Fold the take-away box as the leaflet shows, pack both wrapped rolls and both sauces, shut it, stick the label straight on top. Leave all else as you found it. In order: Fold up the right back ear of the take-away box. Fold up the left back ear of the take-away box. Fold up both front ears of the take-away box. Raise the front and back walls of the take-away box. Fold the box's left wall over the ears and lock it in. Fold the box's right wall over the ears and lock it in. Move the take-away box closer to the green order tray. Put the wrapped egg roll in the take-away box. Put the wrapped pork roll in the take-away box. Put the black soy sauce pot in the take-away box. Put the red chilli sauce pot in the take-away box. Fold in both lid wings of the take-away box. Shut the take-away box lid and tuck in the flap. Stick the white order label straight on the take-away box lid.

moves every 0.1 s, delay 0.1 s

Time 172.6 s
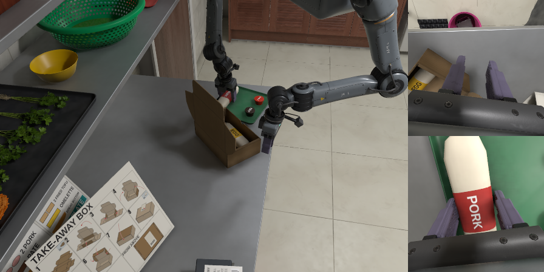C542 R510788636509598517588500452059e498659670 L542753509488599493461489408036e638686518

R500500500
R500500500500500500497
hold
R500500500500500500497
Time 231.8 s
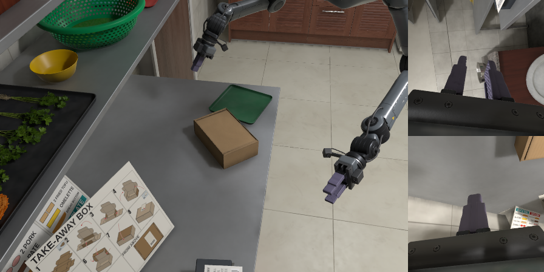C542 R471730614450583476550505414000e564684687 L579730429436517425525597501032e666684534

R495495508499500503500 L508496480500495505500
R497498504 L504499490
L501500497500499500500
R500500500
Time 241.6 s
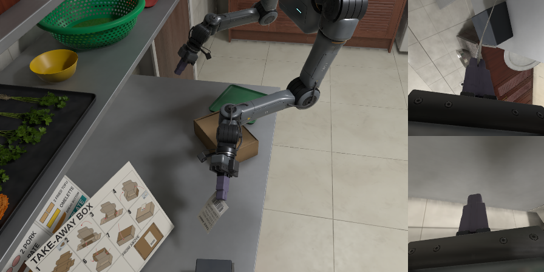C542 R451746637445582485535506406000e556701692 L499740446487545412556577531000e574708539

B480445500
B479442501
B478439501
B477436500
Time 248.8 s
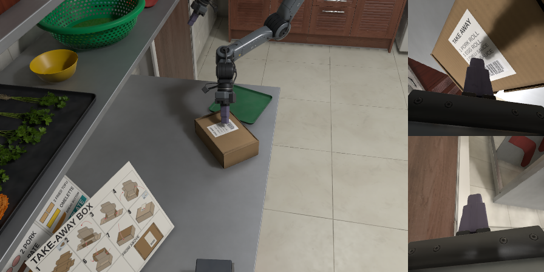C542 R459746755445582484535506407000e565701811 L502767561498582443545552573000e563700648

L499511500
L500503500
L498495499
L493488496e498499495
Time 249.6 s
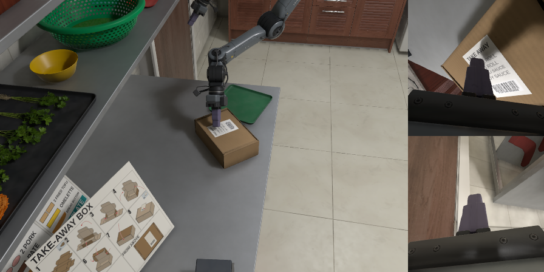C542 R459746755445582484535506407000e565701811 L493767556498582443545552573000e555694640

L499510500
L500504500
hold
hold
R500500500500500500540 L500497501499501500500
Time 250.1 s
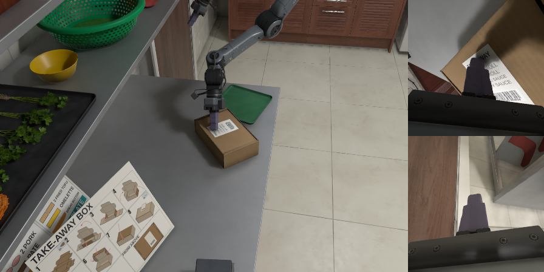C542 R460746756445582484535506407000e565701811 L493769556498582443545552573000e554693639

R500500500500500500540 L500491503498501500540
R500500500500500500540 L501485508494502499540
R500499500500500500540 L502481514489504499540
R500500501500500500540 L503483521483506498540
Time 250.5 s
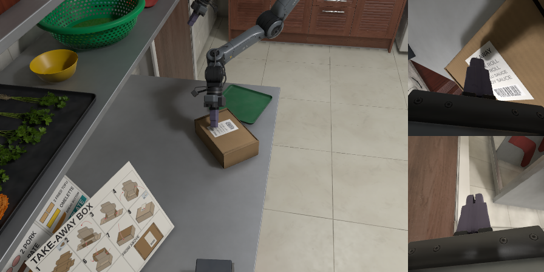C542 R460746755445582484535506407016e565701811 L493764558496578437547557568004e558697645

R501500501500500500540 L503486525479506498540
R500500500500500500532 L502488527479506498540
L502488525480506498529
L501491519484505499500
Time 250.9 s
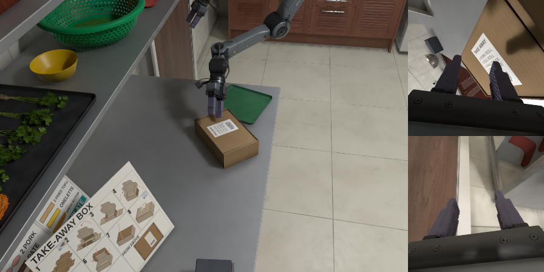C542 R460746756445582484535506407070e565701811 L495757569491557418554572544062e568703656

L501494512489504499500
L500497505
R500500500
hold
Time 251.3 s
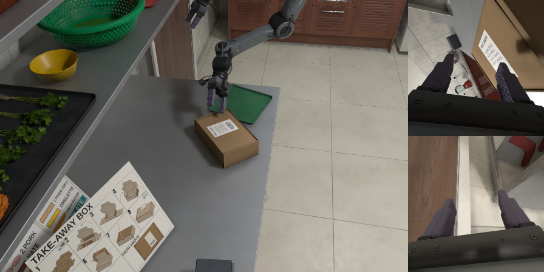C542 R460746756445582484535506407070e565701811 L495755573487545412556577531069e571704658

L500500501
L501499501
L501494503
L500487506
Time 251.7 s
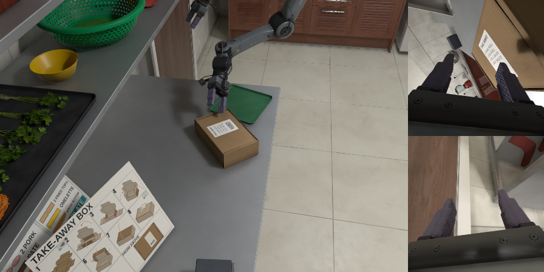C542 R460746756445582484535506407070e565701811 L495754574487545412556577531069e571704658

L500478510e507502506
L502472512e508503507
L502476510e506502507
L501483508e503501501
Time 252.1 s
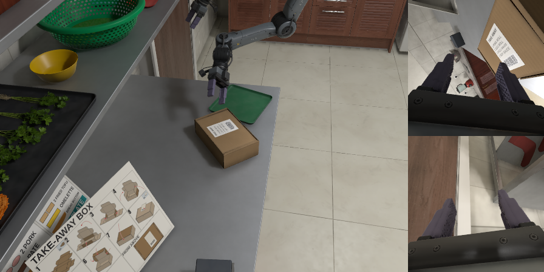C542 R460746756445582484535506407070e565701811 L496744578487546412556577531069e574705661

L500491504e502501498
hold
hold
hold
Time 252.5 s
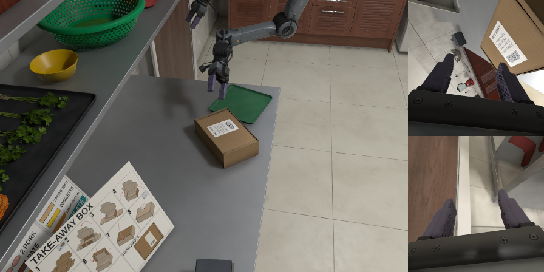C542 R460746756445582484535506407070e565701811 L496742580487545412556577531069e575705661

hold
hold
hold
hold
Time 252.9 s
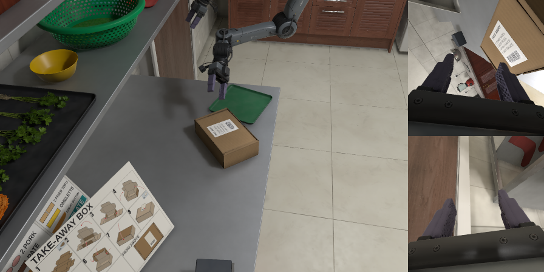C542 R460746756445582484535506407070e565701811 L496742579487545412556577531069e575705661

hold
hold
hold
hold
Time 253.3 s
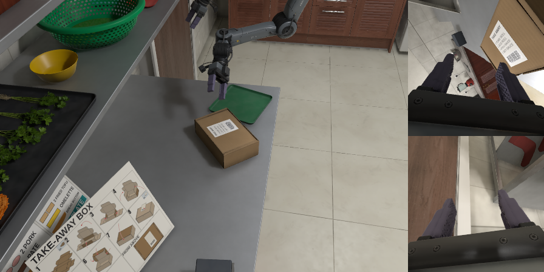C542 R460746756445582484535506407070e565701811 L496742579487545412556577531069e575705661

done
